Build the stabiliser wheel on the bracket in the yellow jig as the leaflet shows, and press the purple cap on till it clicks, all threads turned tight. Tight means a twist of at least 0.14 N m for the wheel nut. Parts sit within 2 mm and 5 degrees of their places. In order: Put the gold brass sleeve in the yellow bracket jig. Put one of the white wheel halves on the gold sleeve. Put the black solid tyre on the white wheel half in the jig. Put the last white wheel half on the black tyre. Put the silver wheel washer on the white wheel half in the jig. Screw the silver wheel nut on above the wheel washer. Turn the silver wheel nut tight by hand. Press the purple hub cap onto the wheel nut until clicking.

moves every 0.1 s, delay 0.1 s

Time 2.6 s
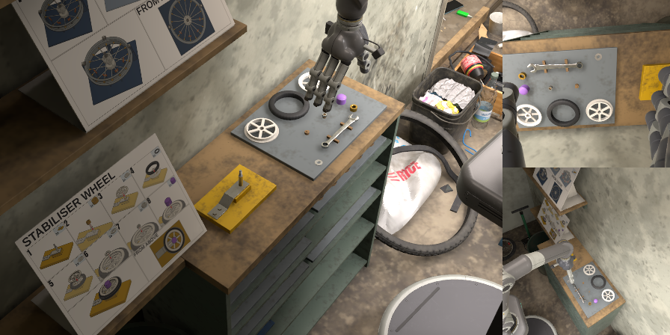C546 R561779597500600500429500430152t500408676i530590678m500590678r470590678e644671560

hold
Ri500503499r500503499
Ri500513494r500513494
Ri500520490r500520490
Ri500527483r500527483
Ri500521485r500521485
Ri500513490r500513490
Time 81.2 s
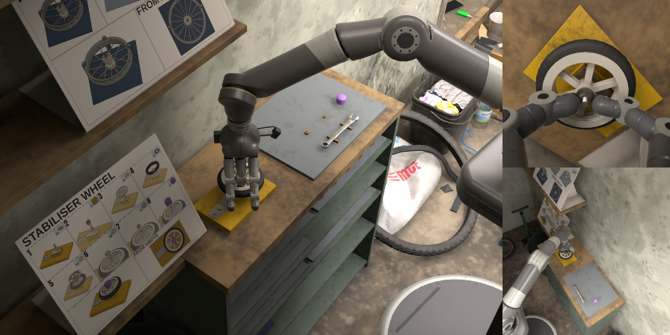C546 R496830566500600500516500401013t500481658i530625657m500516660r470623659e586720568

R501501500500449500500e502511523
R501501500500448500500e503519534
R500500502500460500500e503518528
R499499501500481500500
hold
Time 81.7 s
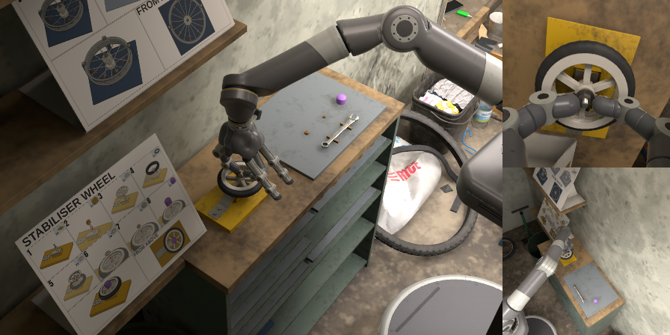C546 R496830567500600500590500456013t500481658i530625657m500516660r470623659e588727581

hold
hold
R501500500500501500500t500505500m500495500r500502498
R501499500500502500500
R500499500500504500500t500505499m500495500
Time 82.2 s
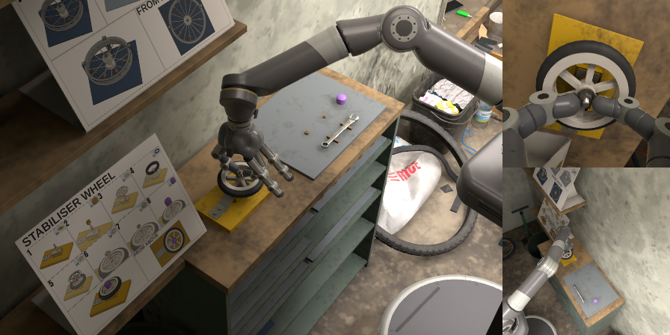C546 R496831566500600500590500457008t500483658i530625657m500514660r470622659e588727580

R500500500500508500500t500499499m500495500
R501501499500525500500t500501498m500497498r500502498e498491486
R500501499500544500500t500503498i500497502m500495497r500499500e496483471
R499500500500552500500t500506497i500493506m500493496r500495504e496483467
R499499500500552500500i500493506r500493505
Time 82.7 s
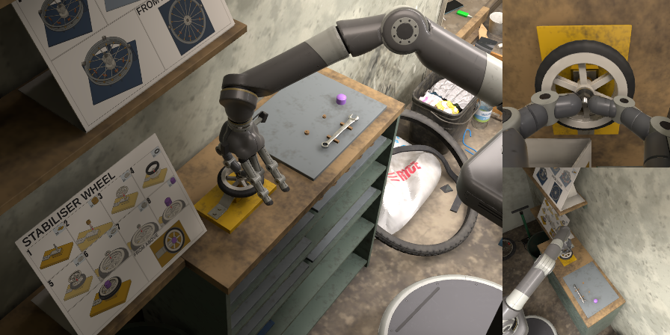C546 R496831566500600500559500419006t500483658i530622659m500512660r470619662e586722570

R499500500500551500500i500492506r500494504
R499500500500551500500i500492506r500496502
R500500501500551500500i500492506
R500500501500551500500i500492505r500502498
R500500501501551500500i500492505m500492496
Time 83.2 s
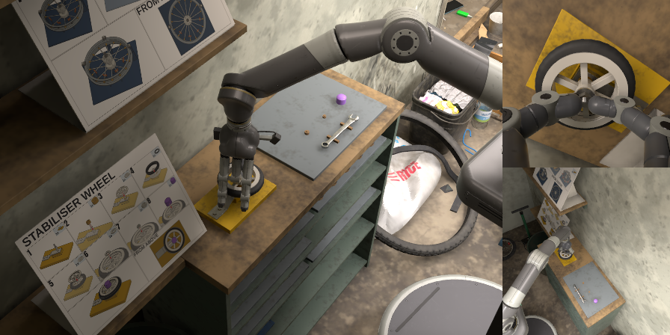C546 R496831566500600500464500407006t500483658i530611668m500512660r470604673e585720564

R500500501501551500500i500494504
R500500501500552500500i500493504r500505497
R500500501500553500500i500496502
R500500501500553500500
R500500501500553500500i500498501
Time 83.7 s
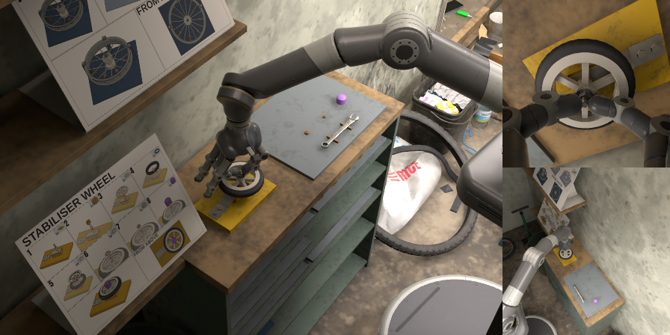C546 R496831566500600500402500480006t500483658i530601674m500512660r470606671e584719557

R500500501500554500500
R500500500501554500500i500497501
R500500500501554500500
R500500500500553500500
R501500500500553500500i500497501
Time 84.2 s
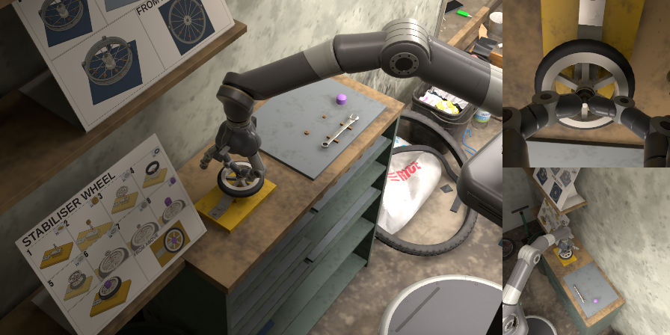C546 R496831567500600500433500575006t500483658i530597675m500512660r470608671e583719550

R501500500500554500500
R501500500501554500500
R500500500501553500500
R500500500500554500500
R500500500500554500500
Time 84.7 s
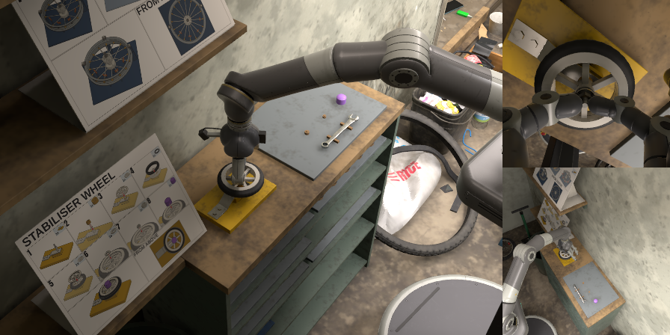C546 R496831567500600500530500595006t500483658i530595676m500512660r470608671e582720542

R500500500500553500500
R500500500500553500500
R500500500500554500500
R500500500501554500500
R500500500501553500500
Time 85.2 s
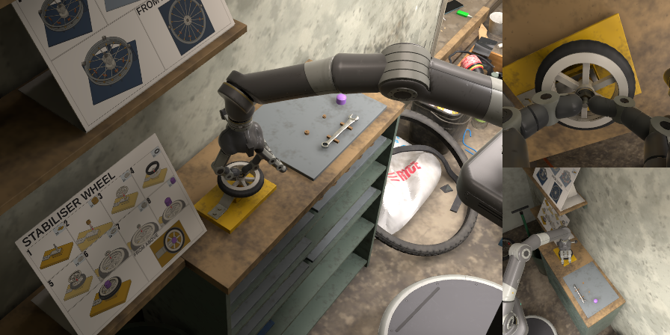C546 R496831566500600500598500522006t500484658i530595676m500512660r470608671e581723533

R500500500500553500500
R500500500500540500500
R500500500500517500500
R500500500500503500500
hold
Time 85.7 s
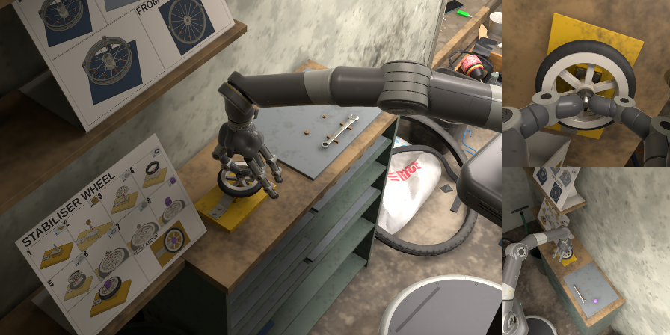C546 R496831566500600500590500457006t500484658i530595676m500512660r470608671e581726528

Rt500504498m500492495
R500500501500499500500t500502499m500496498
R500500501500498500500t500499500m500501500
R500500501500497500500t500498500m500502500
R500500500500496500500t500497500m500503500
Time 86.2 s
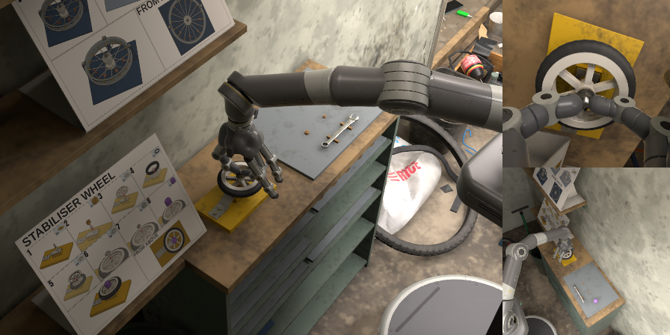C546 R496831566500600500591500459006t500483658i530595676m500513660r470608671e581726529

R501500500500483500500t500497500m500503500
R501500501500462500500t500499500i500512494m500503500r500507495
R500500501500449500500i500520489
R500500501500446500500i500520488m500501500r500513490
R500500500500447500500i500516489
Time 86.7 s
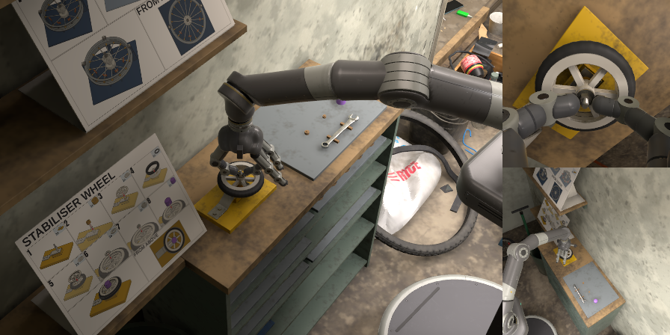C546 R496831567500600500598500519013t500481658i530610668m500517661r470613667e581723534

R500499500500447500500i500511491r500509492
R500499501500447500500
R499499501499446500500i500503497r500504496
R500500500499446499500i500505496
R500500500500447500500
